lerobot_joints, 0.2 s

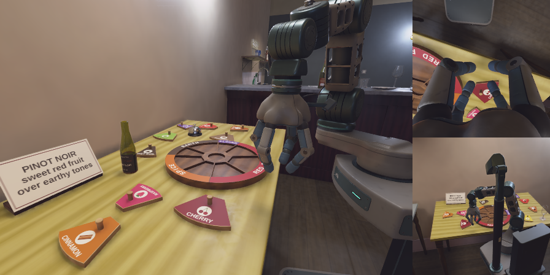R joints 57 -106 12 102 0 65 -1, 392 137 141, 0 0 -100, 65 76 0, 42, tips 0 -28 158, 33 0 158, 0 33 158, -33 0 158. Torso joints 578. Base. Camera 497 597 342, 14 -94 -31, -99 -14 0
{"j1.pos": 56.8, "j2.pos": -105.7, "j3.pos": 12.3, "j4.pos": 102.2, "j5.pos": 0.4, "j6.pos": 65.4, "j7.pos": -1.2, "grip.pos": 26, "thumb_x.pos": 0.0, "thumb_y.pos": -28.4, "thumb_z.pos": 157.9, "index_x.pos": 32.9, "index_y.pos": 0.0, "index_z.pos": 158.0, "middle_x.pos": 0.0, "middle_y.pos": 32.9, "middle_z.pos": 158.0, "ring_x.pos": -33.2, "ring_y.pos": 0.0, "ring_z.pos": 158.0, "t1.pos": 578.0, "forward.pos": 0.0, "left.pos": 0.0, "turn_left.pos": 0.0}

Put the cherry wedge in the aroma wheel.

{"j1.pos": 56.7, "j2.pos": -105.3, "j3.pos": 12.7, "j4.pos": 101.9, "j5.pos": 0.1, "j6.pos": 65.4, "j7.pos": -1.3, "grip.pos": 17, "thumb_x.pos": 0.0, "thumb_y.pos": -17.4, "thumb_z.pos": 153.9, "index_x.pos": 17.9, "index_y.pos": 0.0, "index_z.pos": 152.0, "middle_x.pos": 0.0, "middle_y.pos": 17.9, "middle_z.pos": 152.0, "ring_x.pos": -18.2, "ring_y.pos": 0.0, "ring_z.pos": 152.0, "t1.pos": 578.0, "forward.pos": 21.5, "left.pos": 0.0, "turn_left.pos": 0.0}
